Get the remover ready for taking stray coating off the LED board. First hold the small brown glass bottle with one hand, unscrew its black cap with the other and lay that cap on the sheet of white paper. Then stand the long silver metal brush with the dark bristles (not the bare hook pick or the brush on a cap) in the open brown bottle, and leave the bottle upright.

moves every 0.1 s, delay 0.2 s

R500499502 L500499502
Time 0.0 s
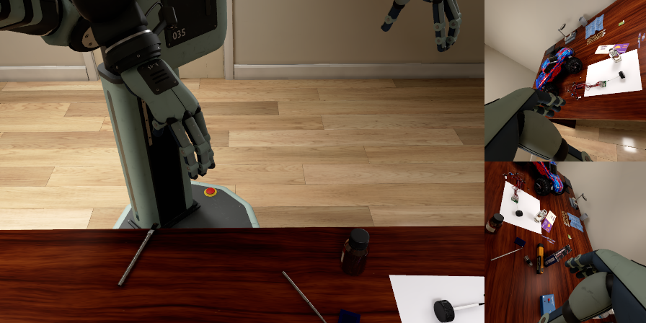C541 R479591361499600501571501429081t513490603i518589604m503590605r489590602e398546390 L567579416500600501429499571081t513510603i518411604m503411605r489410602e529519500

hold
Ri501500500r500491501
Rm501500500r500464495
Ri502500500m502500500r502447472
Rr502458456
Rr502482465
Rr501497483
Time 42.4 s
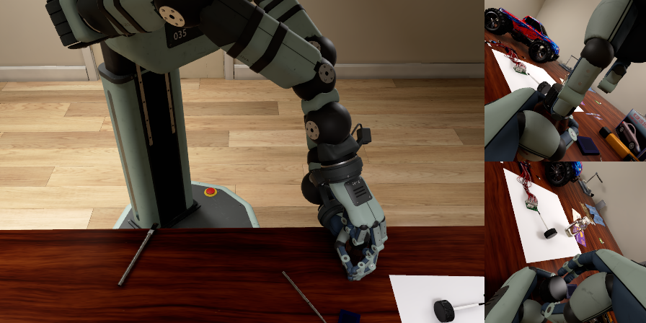C541 R547645368500600500550500413040t513513605i520566605m505566605r492534555e479557405 L545656359466510406406500534000t513467599i517461601m504465599r491464599e538614469

Rt502517500i498490501m498488500
Ri499488500
Rt501515499i499487499
Rt502523496i499486498m500497500
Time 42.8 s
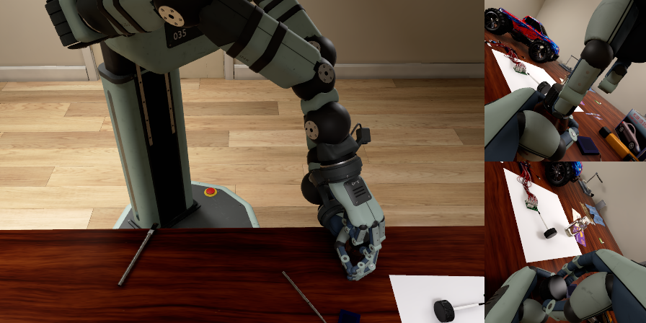C541 R547645368500600500550500413028t513519605i519560606m504559605r492534555e479556405 L544656359466510406406500534000t513467599i517461601m504465599r490464598e538614469

Rt503531492i499485498m500495500
Rt505538486i499484497m501493499
Rt504537486m501492498
Rm501490496
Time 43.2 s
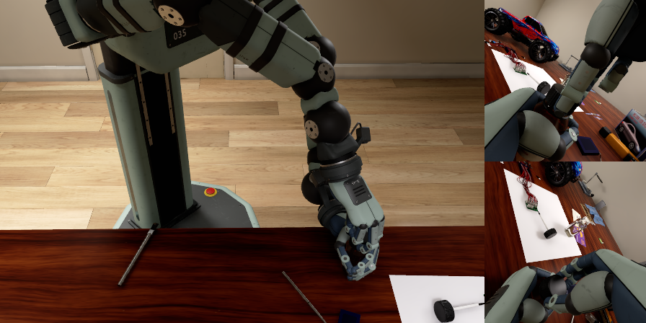C541 R546645368500600500550500413023t513522607i519560608m503555606r492534555e479556405 L545656359466510406406500534000t513467599i517461601m504465599r490464598e538614468

Rt503534487m501488494
hold
hold
R500501500500493500500t498510496m499497499
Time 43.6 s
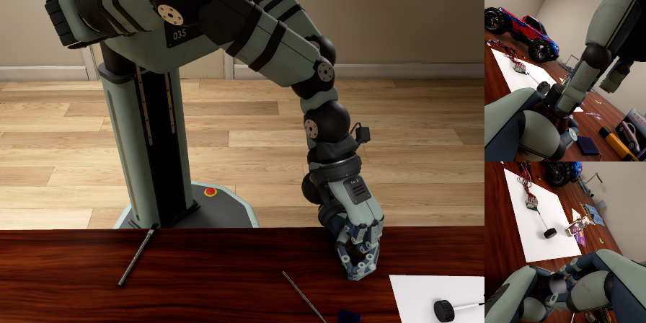C541 R546645369500600500550500413022t512524607i520561608m504555606r492534555e479556405 L545656359466510406406499534000t513467599i517461601m504465599r490464598e538614468

R501501500500485500500t499515493m498496498
R500500500499482500500m498494497
R500500501500482500500t499522490m500494497
R500500502500483500500t499530487
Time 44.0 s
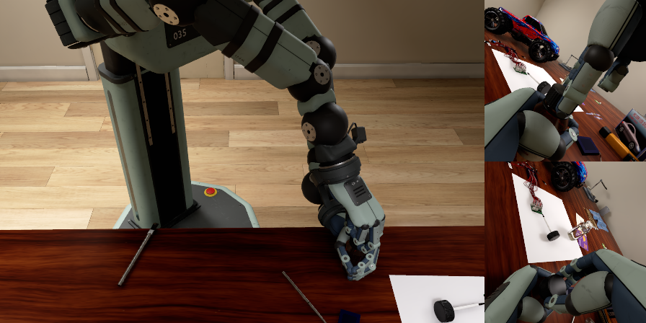C541 R547645368500600500558500419023t513521606i519559608m503554605r492534555e477555404 L545656359466510406406500534000t513467599i517461601m504465599r490464598e538614469

R500499502500484500500t499532486m503496499
R500499502500489500500
Rm501501501
Rt495529487m501501501
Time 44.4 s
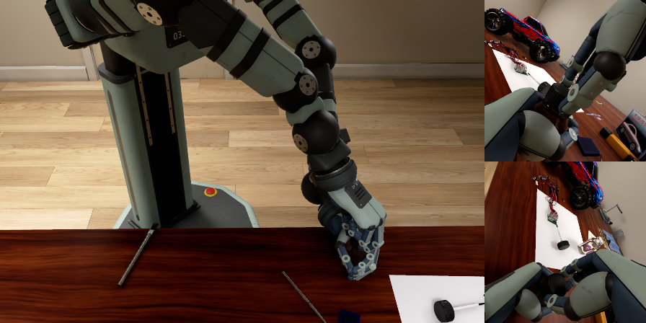C541 R547645368500600499576500435021t516523604i518560608m502553605r492534555e473554400 L545656359467510406406500533000t513467599i517461601m504466599r490465598e538614469

Ri499481496
Rt492513497i499481496m501499500
Rt493516498m501498500
Ri500482496m500497499 Lt503475487i498523484r501502500
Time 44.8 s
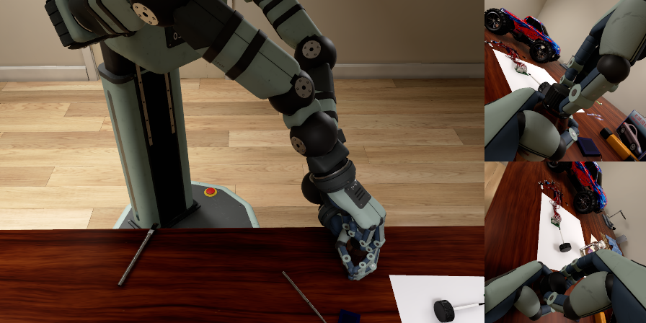C541 R546645368500600499578500438021t518525604i518562608m504555606r492534555e472554400 L545656359467510406406499533000t513467599i517461601m504466599r490465598e538614469

Ri500484496
Rt493518496i500485497m500498498
Rt493518496m500499498
hold
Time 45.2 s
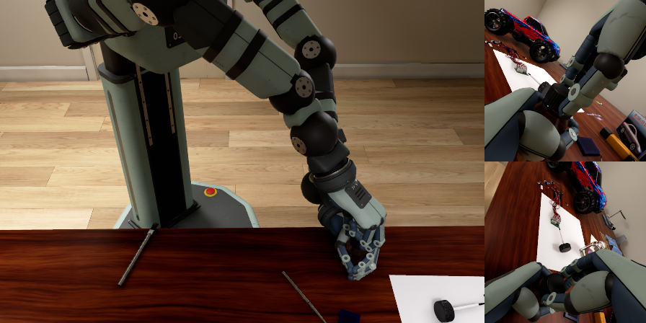C541 R547645368500600499578500438022t517522607i518560608m503553605r492534555e472554400 L545656359467510406406500533000t513467599i517461601m504465599r490464599e538614469

hold
Rm500501502
Rt498516497m500502503
Rt498515497m501503503
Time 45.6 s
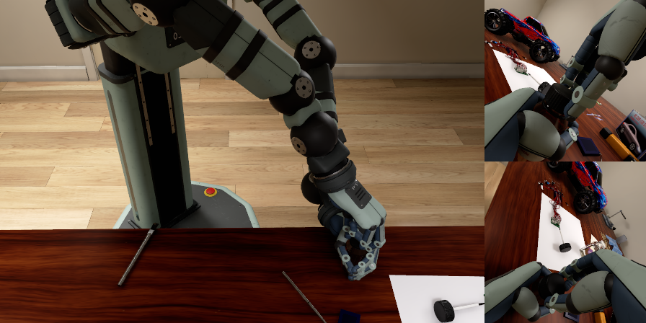C541 R547645368500600499578500438021t512523607i518559608m503553604r492534555e472554399 L545656359467510406406500533000t513467599i517461601m504465599r490464600e538614469

Rt498515498
Rm500499499
R500500502500498500500
R500500503500492500500
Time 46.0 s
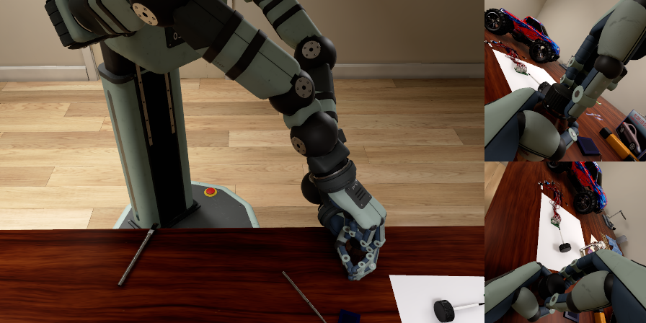C541 R547645368500600499578500438022t512522607i518559608m504555607r492534555e472554399 L545656359467510406406500533000t513467599i517461601m504465599r490464600e538614469

R501500503500486500500
R501500503500483500500
R500500503501482500500
R500500504501482500500
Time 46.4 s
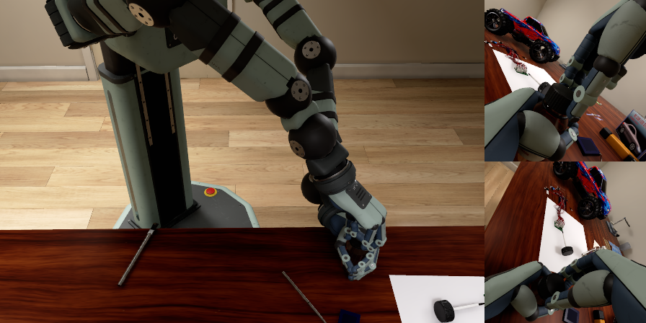C541 R547645368500600499584500446021t511523607i518559608m503554606r492534555e471554398 L545656359467510406406500533000t513467599i517461601m504465599r490464600e538614469

R500500505501483500500
R500501506501488500500
Rt502509498
Lt503476488r501504498
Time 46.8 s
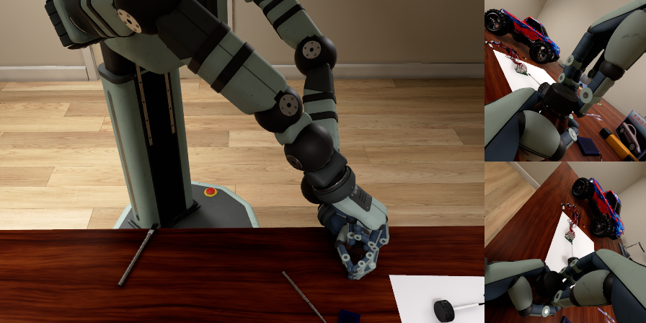C541 R547645367500600499595499468014t508529606i518558608m503554606r492534555e468555395 L545656360467509406406500533000t513467599i517461601m504465599r490464600e538614469

Rt501509498
R500501506t501506499i500490498
R499501503t501502500i500497500
R498501501t501499500i500501500
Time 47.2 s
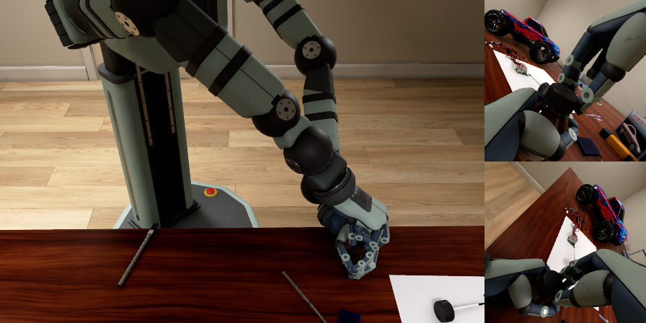C541 R547645367501600499596499472013t507530606i518558608m503554606r492534555e468556395 L545656360467509406406500533000t513467599i517461601m504466599r490464599e538614469

R498500501t501499500m500501500
R499500502t501498500i500501500m500502500
R500500502500504500500
R500500503500508500500t502496499i499502499m500504500
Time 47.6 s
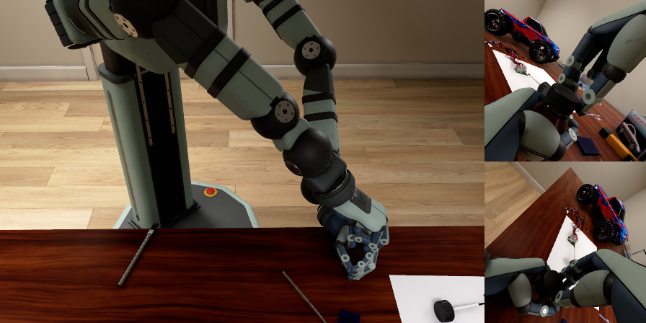C541 R546645367500600500596500472015t506530606i518560608m503554606r492534555e467556394 L545656359467509406406500533000t513467599i517461601m504465599r490464599e538614469

R500499503500513500500t504494498i500503498m500506500
R500499503500516500500t507490497i501503497m501508500
R500499503500517500500t508488497i502503498m501510499
R500500503500518500500t507487497i502504499m501510499
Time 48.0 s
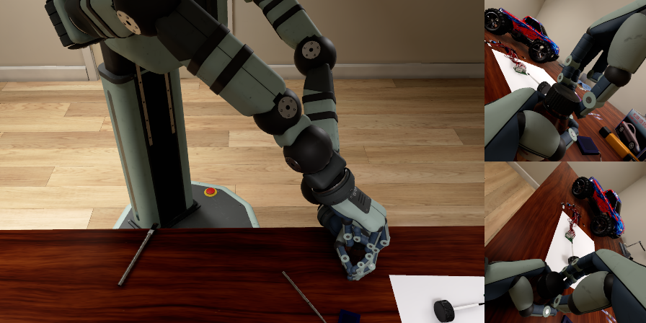C541 R546645367500600500593500462022t507526605i517561607m503558606r492534555e468555396 L544656359467510406406500534000t513467599i517461601m504465599r490464599e538614469

R500499502500518500500t503489499i501506500m501511499
R501499503500517500500t499495502i501505500
R500499502500517500500t498500502i501502500m501503500
R500500502500517500500t498502502i500499500
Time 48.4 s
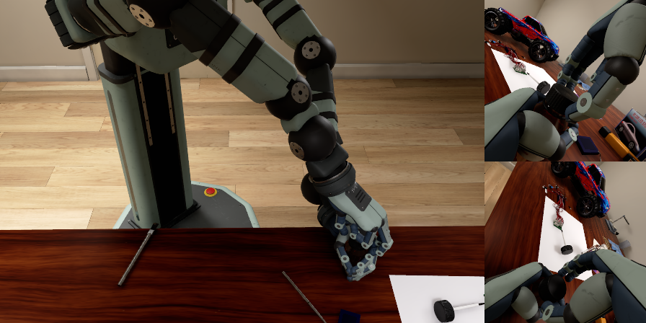C541 R547646368500600500580500440045t515511602i519566605m505571605r492534555e472554399 L544656359466510406406500534000t513467599i517461601m504465599r490464599e538614469

R500500502500517500500t499502501i500498500m500498500
R499500503500516501500m500497500
R499499502500510500500m500497500
Rm500497500
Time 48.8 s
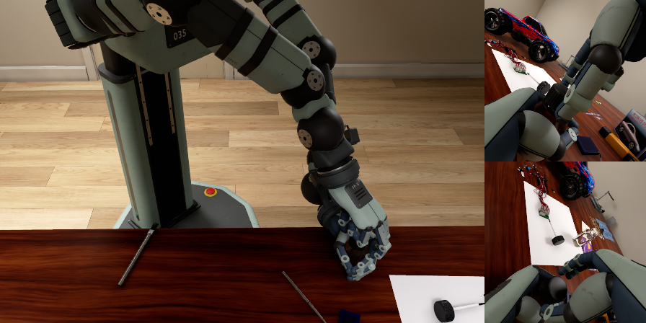C541 R547646368501600500562500421047t513511604i520568605m505574605r492534555e476555403 L544656359466510406406500534000t513467599i517461601m504465599r490464599e538614469

Rm500497500
Rm500497500
R500499501t500501500i500498500m500499500
R501499502t500504500i500495500m500496500
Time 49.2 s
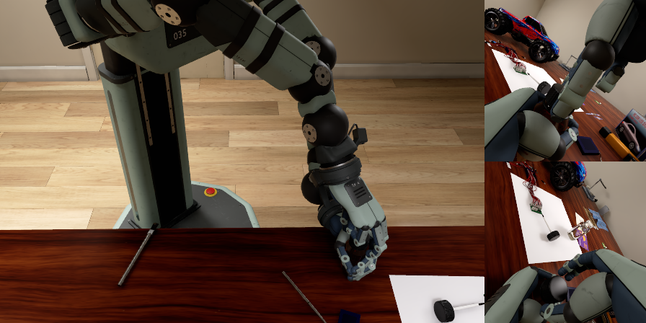C541 R547646368501600500555500416044t513512605i520567605m505570605r492534555e478556405 L544656359466510406406500534000t513467599i517461601m504465599r490464599e538614469

Rt500505500m500495500
Ri500495500
Rt500504500i500495500m500495500
Rt500504500i500495500m500495500
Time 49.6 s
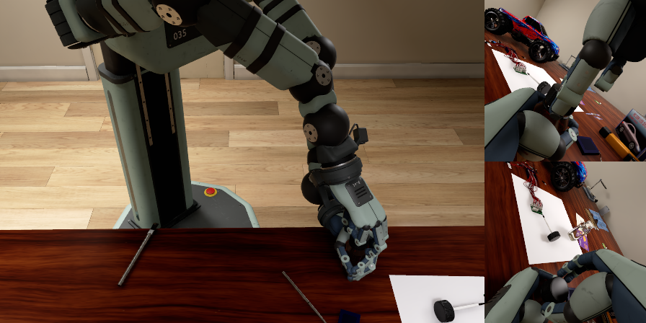C541 R547646369501600500555500416037t513515605i520563605m505566605r492534555e478556405 L545656359466510406406500534000t513467599i517461601m504465599r490464599e538614469

Rt500505500i500495500m500495500
Rt500500499i500497500m500495500
Rt500499500i500501500m500495500
Ri500501500m500495500
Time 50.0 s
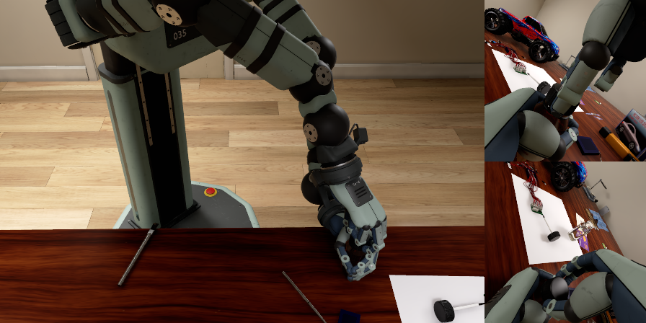C541 R547646369501600500555500416029t513518605i520558605m505560605r492534555e478556405 L544656359466510406406500534000t513467599i517461601m504465599r490464599e538614469

Rt501511498i499494499m500497499
Rt503530490i498484495m499488494r500500498
Rt503534487i498482494m499485493
Rt504534485i498482493m500484492r500500497
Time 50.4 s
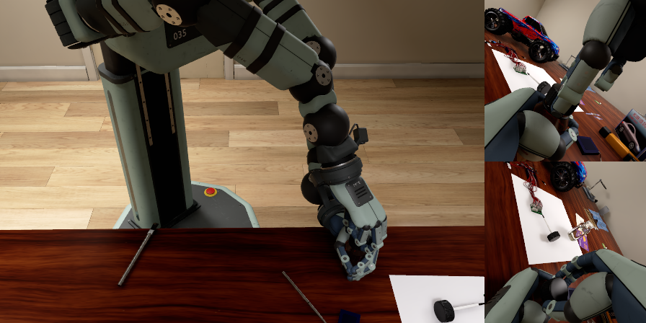C541 R547646368501600500555500416027t513517605i520558606m505556606r492534555e478556405 L544656359467510406406500534000t513467599i517461601m504465599r490464599e538614469

Rt505536484i497480493
Rr500500498
Rt505540480i497478491m498482491r500500498
Rt504535484i498480493m498484493r500500498
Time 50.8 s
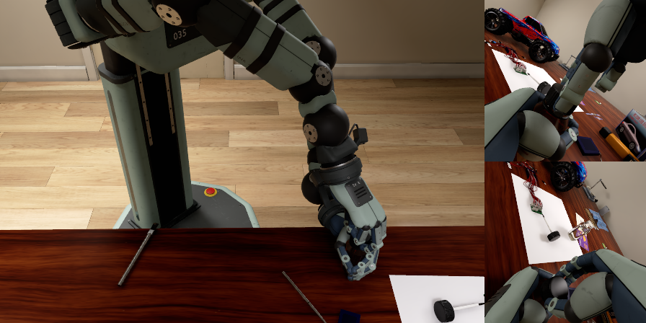C541 R547646368501600500555500416023t513520604i520556605m506555604r492534552e478556405 L545656359467510406406500534000t513467599i517461601m504465599r490464599e538614469

Rr500500498
R500499501500497500500t506537482i496479491m502484492r500500498
R500499501500492500500t506541478i496476490m501482491r500501498e496502493
R500499502500487500500t506544473i495473488m500480489
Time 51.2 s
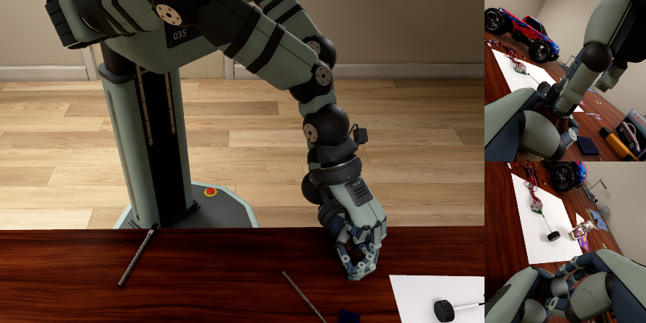C541 R547646368501600500555500416022t512521604i521557606m503554604r492534550e478556405 L545656359466510406406500534000t513467599i517461601m504465599r490464599e538614469

R499499502500485500500t506546471i493473487m500479488
R500499502500485500500r500501499
R501499502500486500500i491472486 Lt503476489r501504497
R500499502500489500500
